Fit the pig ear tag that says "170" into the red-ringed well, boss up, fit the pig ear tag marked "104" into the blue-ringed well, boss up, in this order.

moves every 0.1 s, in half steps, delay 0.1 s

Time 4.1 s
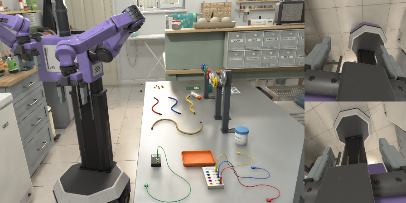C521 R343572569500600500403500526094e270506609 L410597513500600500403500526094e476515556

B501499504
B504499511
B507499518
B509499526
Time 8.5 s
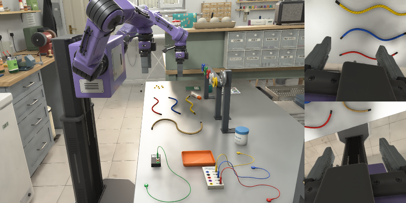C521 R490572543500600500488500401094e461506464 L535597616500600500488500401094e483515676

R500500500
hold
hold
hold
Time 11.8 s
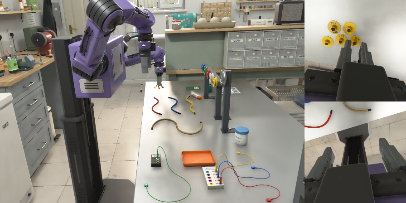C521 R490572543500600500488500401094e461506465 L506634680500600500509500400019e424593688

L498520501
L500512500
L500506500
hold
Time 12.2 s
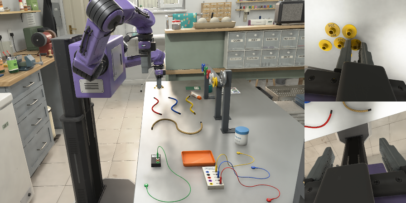C521 R490572543500600500488500401094e461506465 L506637680500600500508500400019e423593688

hold
L500500500500500500496
hold
L500500500500500500483
hold
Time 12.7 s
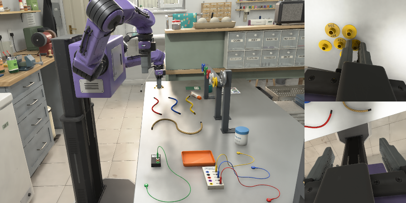C521 R490572543500600500488500401094e461506465 L506637680500600500508500400010e423594688

hold
hold
L500486500
L502470499
L512450501
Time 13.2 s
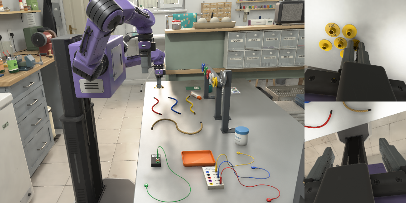C521 R490572543500600500488500401094e461506465 L506635680500600500509500400010e423592689

L529442499
L561450500e571456542
L591468502e597454542
L612482502e615444539
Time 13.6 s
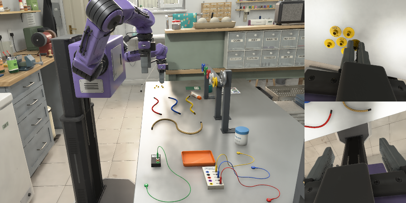C521 R489572543500600500488500401094e461506465 L515626680500600500508500400010e434584696

L618486501e619428533
L620488500e615408526
L620486500
L619486503501500497500
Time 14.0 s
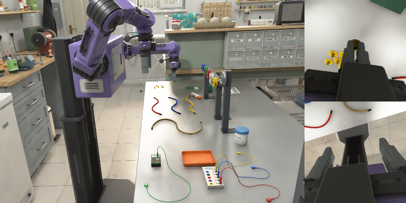C521 R490572543500600500488500401094e461506465 L536624679498600500508500400009e456567701

L619484508
L621486507
L624486503
L624488500e615458426
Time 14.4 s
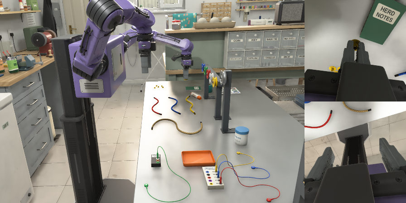C521 R490572543500600500488500401094e461506465 L557622681498600501509501400009e479541693

L622488499
L613490500
L601492499
L583494499
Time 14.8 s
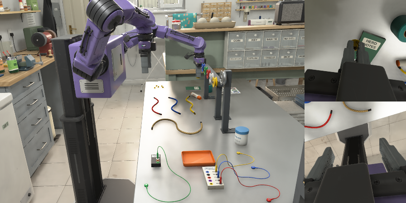C521 R490572543500600500488500401094e461506465 L577619681499600500509500400009e498540678

L563496499
L537498501
hold
L504500503
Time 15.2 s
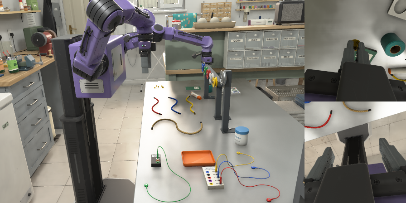C521 R490572543500600500488500401094e461506465 L586619680500600500509500400009e505544671

hold
hold
B501500500
B509500496
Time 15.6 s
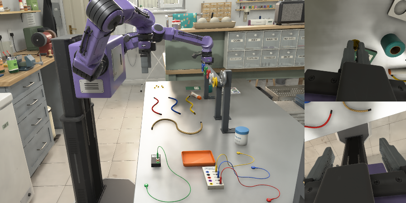C521 R490572543500600500488500401094e461506465 L586619680500600500509500400009e505544671

B524500489
B540499481
B550499475
L511506494 B552499474
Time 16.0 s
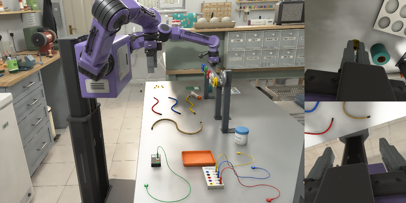C521 R503572538500600500484500401094e471506461 L605619671500600500504500400009e524544665

B547499477
B536499482
B520499491
L493494504
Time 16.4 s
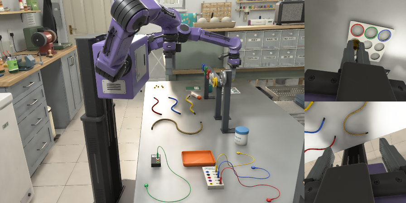C521 R518572531499600500479500402094e481506456 L627619658499600501499501400009e544544657

hold
hold
hold
hold
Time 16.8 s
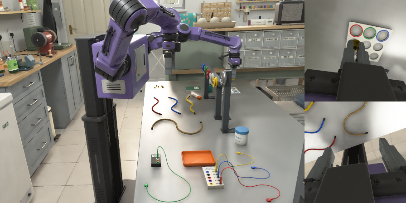C521 R516572532500600500479500402094e481506456 L625619660500600500499500400009e544544658

hold
hold
hold
hold
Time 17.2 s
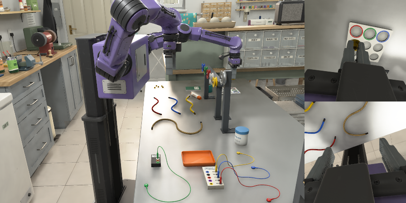C521 R517572532500600500479500402094e481506456 L625619660500600500499500400009e544544658

hold
L502502499 B500500500
L502512499
L502524499
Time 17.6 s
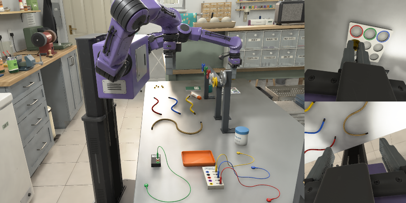C521 R517572532500600500479500402094e481506456 L625619660500600500499500400009e544544658

L504534498
L505538497
L504538498
L504536498
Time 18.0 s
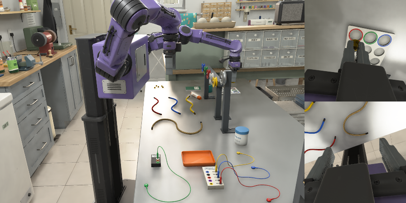C521 R517572532500600500479500402094e481506456 L626626659500600500499500400009e546548656

L502536499
L502536499
L503528501
L500518500
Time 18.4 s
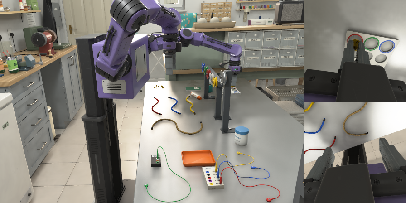C521 R517572532500600500479500402094e481506456 L626632659500600500499500400009e547551654

L500508500
hold
hold
hold
L500504500
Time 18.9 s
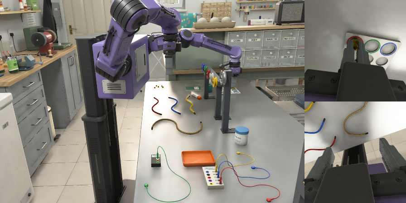C521 R517572532500600500479500402094e481506456 L627633659500600500499500400009e547552654

L500508500
L500512500
L500510500
L500508500
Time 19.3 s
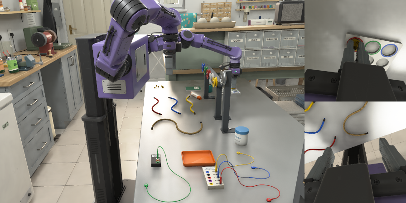C521 R517572532500600500479500402094e481506456 L627635659500600500499500400009e547553654

L500506500
hold
hold
L500502500
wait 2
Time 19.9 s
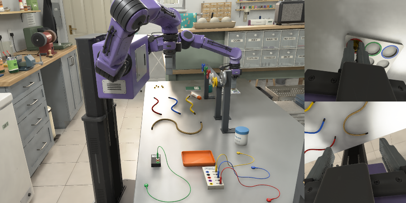C521 R517572532500600500479500402094e481506456 L627636659500600500499500400009e547554653

L500502500500500500510
hold
hold
hold
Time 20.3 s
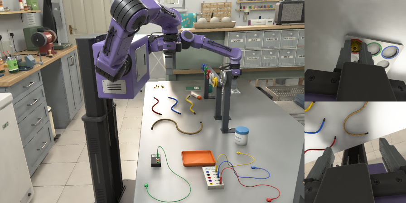C521 R517572532500600500479500402094e481506456 L627636659500600500499500400019e547554653

L498496501
L500482500
L500464500
L500442500
L500426500
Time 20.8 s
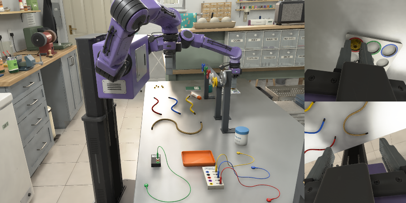C521 R517572532500600500479500402094e481506456 L627632659500600500499500400019e547550654

L500426500
L498438501
L497462499
hold
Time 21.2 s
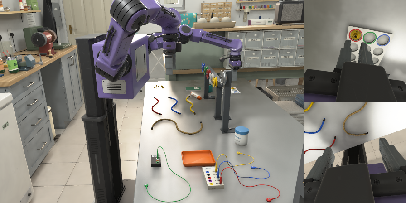C521 R517572532500600500479500402094e481506456 L627620659500600500499500400019e545544656

hold
hold
B499500500
B491500504
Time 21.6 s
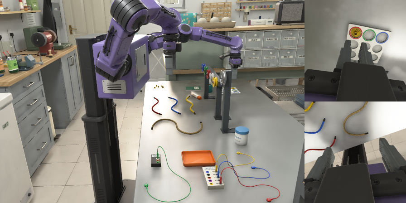C521 R517572532500600500479500402094e481506456 L626619659500600500499500400019e545544656

B476500511
B461499518
B451499522
L491492505 B448499522
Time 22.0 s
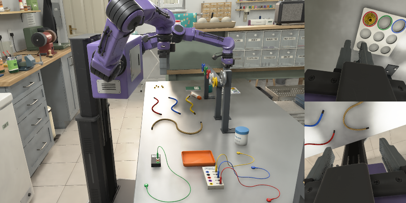C521 R504572538499600500484500401094e472506461 L608619671500600500504500400019e526544663

B453499520
B465500516
B481500508
hold
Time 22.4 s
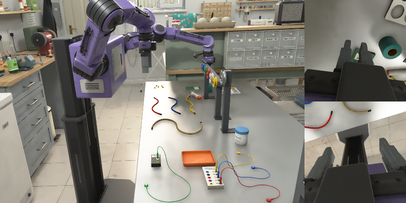C521 R489572543500600500488500401094e462506465 L587618680501600500509500400019e507544669

hold
hold
hold
hold
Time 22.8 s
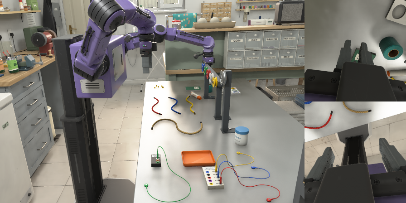C521 R490572543500600500488500401094e462506465 L588619680500600500509500400019e507544669

hold
hold
L498502501
L478502505
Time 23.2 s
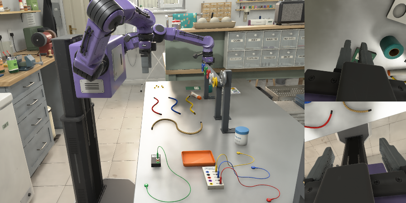C521 R490572543500600500488500401094e462506465 L587619680500600500509500400019e506544669

L450502508
L419506513
L397510515
L382512517e393482588
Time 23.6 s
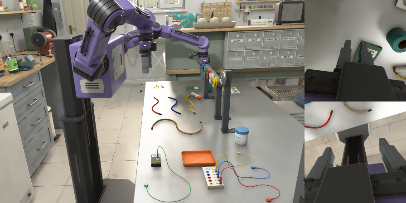C521 R490572543500600500488500401094e462506465 L576620683500600501509501400019e496538680

L376512518e384504588
L373512517e373528585
L374514518e368574580
L390514510e373638569
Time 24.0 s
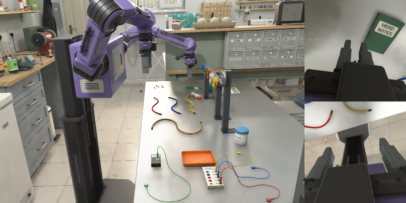C521 R490572543500600500488500401094e462506465 L553622686501600500509500400019e473542696

L410514504e390690540
L424512506e413680510
L414512513e412638492
L395512519
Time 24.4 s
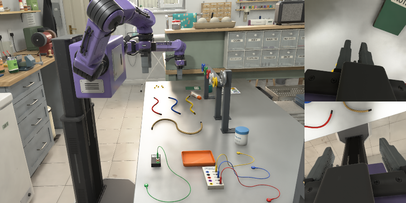C521 R490572543500600500488500401094e462506465 L539624687501600499508499400019e455573700

L381512522
L380512525
L392510523e404552467
L414510518e423536470
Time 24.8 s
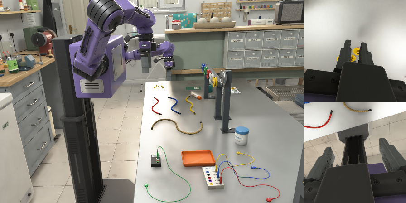C521 R490572543500600500488500401094e462506465 L518626690501600500508500400019e436587695

L440506511e449522477
L468504508
L487502505
hold
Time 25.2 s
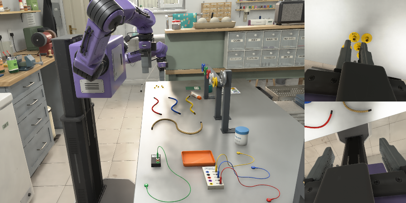C521 R490572543500600500488500401094e462506465 L511627692501600500509500400019e429591692

hold
hold
L498514501
L498528501
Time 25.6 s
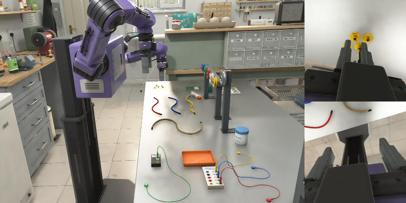C521 R490572543500600500488500401094e462506465 L511627692500600500509500400019e429590692

L498540501
L498540501
L498534501e497522486
L500526500e498520488
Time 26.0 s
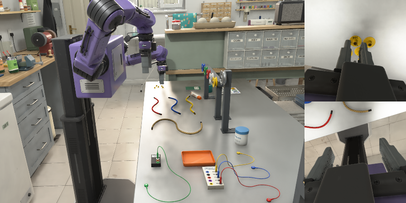C521 R490572543500600500488500401094e462506465 L510634692500600500509500400019e428594690

L500518500e500514491
L500512500e500508496
hold
hold
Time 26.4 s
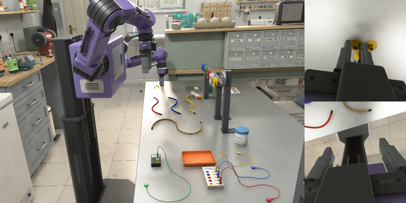C521 R490572543500600500488500401094e462506465 L510637692500600500509500400019e428596688

L500500500500500500496
hold
L500500500500500500485
hold
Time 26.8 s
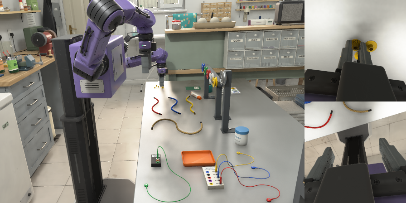C521 R490572543500600500488500401094e462506465 L510637692500600500509500400010e428596688

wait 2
L500484500
L502468499
L515448494
L534442487e540458533
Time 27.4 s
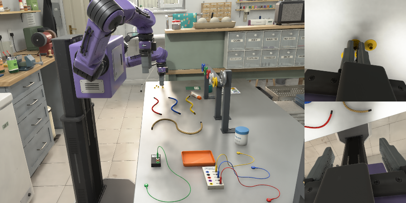C521 R490572543500600500488500401094e462506465 L511634692500600500509500400010e429593691

L567452474e571450540
L596470463e596442540
L614484458e613428538
L620488457e618394535
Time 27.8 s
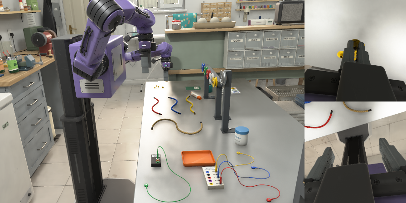C521 R490572543500600500488500401094e462506465 L523626687499600500509500400010e445582698

L618488458499500498500e619350525
L615486460e628312503
L614486463e634316468
L619488460e636356440
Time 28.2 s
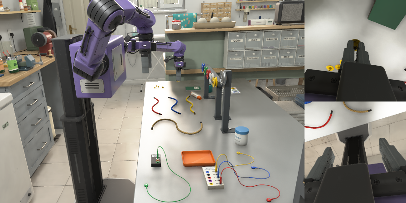C521 R490572543500600500488500401094e462506465 L544624680498600501509501400010e468551699

L624488456e632408424
L624488453e624448417
L624490453e613478414
L623490454
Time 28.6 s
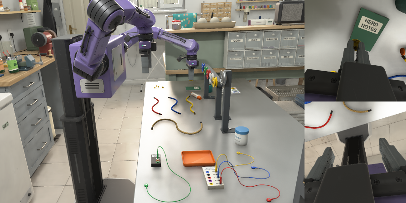C521 R490572543500600500488500401094e462506465 L565622673498600500509501400010e491538684

L615492458
L606492460
L587494468
L567494474
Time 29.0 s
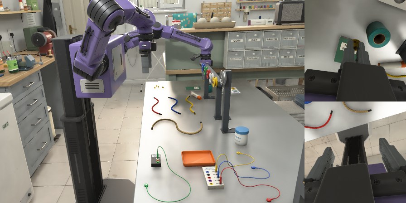C521 R490572543500600500488500401094e462506465 L585620665498600500509500400010e507542668

L540496486
L520498494
L504500500
hold
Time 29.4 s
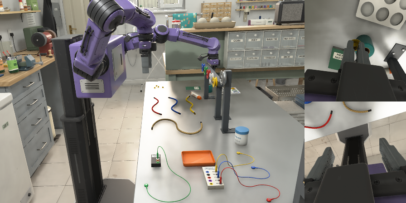C521 R490572543500600500488500401094e462506465 L592619662499600500509500400010e511545662

hold
hold
B508500495
B523500487
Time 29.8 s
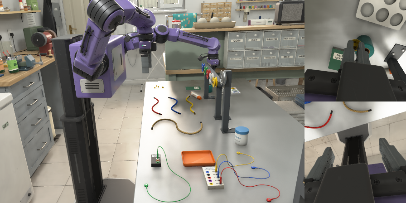C521 R490572543500600500488500401094e463506464 L593619662500600500509500400010e512545662

B538499478
L512508496 B547499473
B549499472
L501500497 B542499477
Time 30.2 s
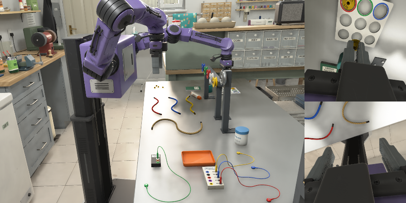C521 R508572535499600500481500402094e473506459 L618620647499600500502500400010e536545653

B527499484
L491492505 B511500494
L489492506
hold
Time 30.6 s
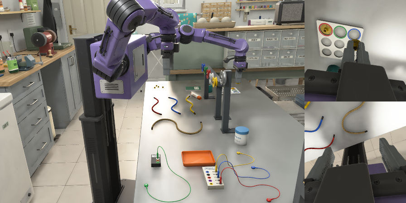C521 R513572532500600500478500402094e477506457 L627619640499600500499500400010e546545648

hold
hold
hold
hold
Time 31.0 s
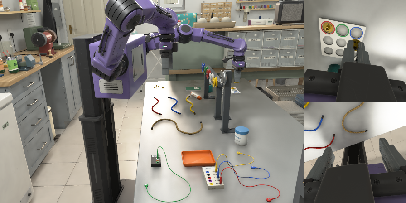C521 R513572532500600500479500402094e477506457 L626620641499600500499500400010e545545649

hold
hold
hold
L502514499
